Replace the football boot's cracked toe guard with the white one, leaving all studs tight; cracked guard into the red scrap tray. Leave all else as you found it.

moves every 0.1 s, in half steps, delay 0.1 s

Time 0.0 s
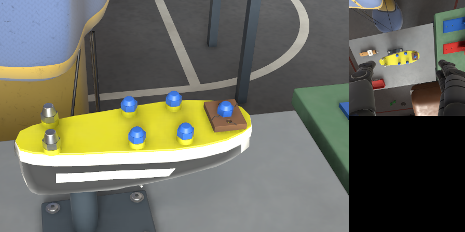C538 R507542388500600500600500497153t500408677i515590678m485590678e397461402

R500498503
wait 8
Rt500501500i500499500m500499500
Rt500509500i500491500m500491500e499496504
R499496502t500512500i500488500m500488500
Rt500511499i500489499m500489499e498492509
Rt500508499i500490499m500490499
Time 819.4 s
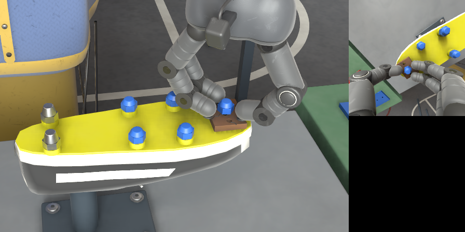C538 R520597381500600500410500544019t500479658i515519659m485521660e417464396

hold
R500498503t500500501
R503496502498502499500t500505501i500496501m500496500
Rt500506500m500495500
Rt500505500i500495500m500495500
Rt500503500i500495500m500495500
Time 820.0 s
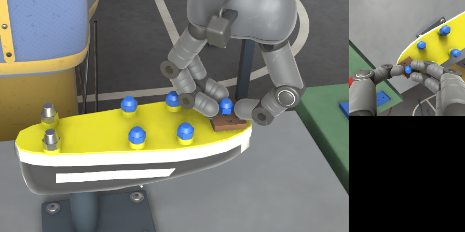C538 R521597381500600500410500544012t500483659i515517660m485517660e417464396

Rt500503500i500495500m500495500
Rt500503500i500495500m500495500
Rt500499500i500500499m500495500
Rm500495500
Rm500494499
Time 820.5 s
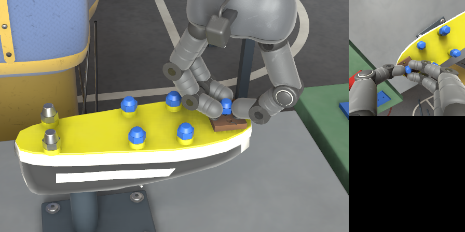C538 R521597381500600500410500544006t500484659i515513660m485512661e417463396

Rt500503499i500497500m500499499
R499498502500498500500t500505498i500495499m500498498
Rm500498497
Rt500501498i500499499m500500498
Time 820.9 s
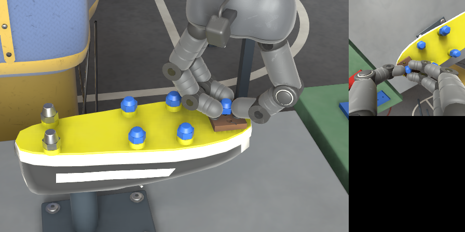C538 R521597381500600500410500543004t500485659i515512660m485511660e417463396

Rt500496500i500505500m500506500
Rt500493500i500508500m500509500
Rt500493500i500508500m500509500
Rt500496500m500506500
hold
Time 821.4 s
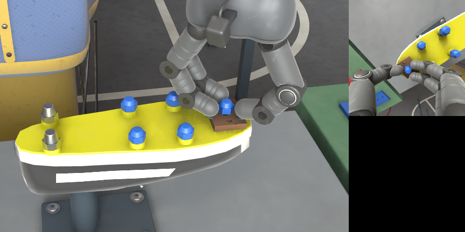C538 R521597381500600500410500544017t500479658i515518660m485518660e416463396

Rm500501500
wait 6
R500498503500504500500
R500500503500506500500t500504500i500496500m500496500
R500500500500504500500t500505500i500495500m500495500
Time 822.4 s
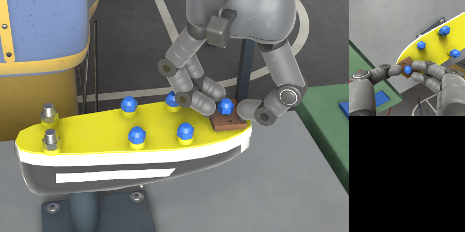C538 R521597381500600500410500545021t500478658i515521660m485521660e416464396

R499498502500502500500t500505500
Rt500503500i500495500m500495500
R500498503t500503500i500495500m500495500
Rt500503500i500495500m500495500
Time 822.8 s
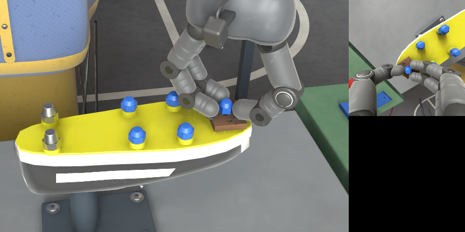C538 R521597381500600500411500546010t500483658i515516660m485516660e416464396

Rt500504500i500495500m500495500
Rt500499500i500501500m500495500
Rt500498500i500501500m500495500
R500498503500496500500t500501499i500498499m500499499
Rt500504498i500496498m500499498
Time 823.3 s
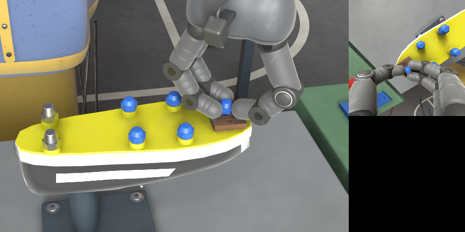C538 R521597381500600500411500546006t500483659i515513660m485511661e416464396

R502500501500496500500i500497499
Rt500501500i500499500m500499500
R499498502500498500500t500497501i500502501m500500501
Rt500496501i500503500m500501501
